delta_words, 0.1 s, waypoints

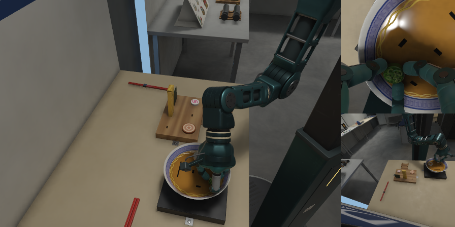R 106 620 383, 0 100 0, 5 0 100, 28, tips 0 -27 153, 14 8 152, -20 12 152. Base. Camera 729, -1 69 73, 100 2 0

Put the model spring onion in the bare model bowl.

R up 1 tipaway 0 open 8t500496500i505503500m496502500 B500500500
